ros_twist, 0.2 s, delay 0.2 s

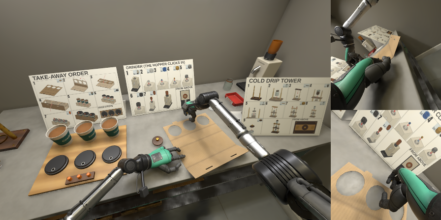R 644 -109 43, -5 -2 -100, 90 43 -5, 15, tips 17 26 106, 17 68 108, 6 43 74, -10 40 66, -22 39 59. L 405 -14 -23, 23 -37 -90, -39 81 -43, 0, tips 50 -86 78, 18 -117 119, 5 -41 64, -16 -112 119, -18 -39 54. Base. Head 2 37. Camera 119 3 572, 74 2 -67, 3 -100 0

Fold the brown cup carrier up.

right_twist: {linear: {x: 0.004, y: 0.005, z: -0.069}, angular: {x: 0.00, y: 0.00, z: 0.00}}
right_gripper: {position: 0.015}
right_thumb: {thumb_x: 0.000, thumb_y: 0.000, thumb_z: 0.000}
right_index: {index_x: 0.000, index_y: 0.000, index_z: 0.000}
right_middle: {middle_x: 0.000, middle_y: 0.000, middle_z: 0.000}
right_ring: {ring_x: 0.000, ring_y: 0.000, ring_z: 0.000}
right_little: {little_x: 0.000, little_y: 0.000, little_z: 0.000}
left_twist: {linear: {x: 0.000, y: 0.000, z: 0.000}, angular: {x: 0.00, y: 0.00, z: 0.00}}
left_gripper: {position: 0.000}
left_thumb: {thumb_x: 0.000, thumb_y: 0.000, thumb_z: 0.000}
left_index: {index_x: 0.000, index_y: 0.000, index_z: 0.000}
left_middle: {middle_x: 0.000, middle_y: 0.000, middle_z: 0.000}
left_ring: {ring_x: 0.000, ring_y: 0.000, ring_z: 0.000}
left_little: {little_x: 0.000, little_y: 0.000, little_z: 0.000}
cmd_vel: {linear: {x: 0.000, y: 0.000}, angular: {z: 0.00}}
head: {pan: 0.00, tilt: 0.00}
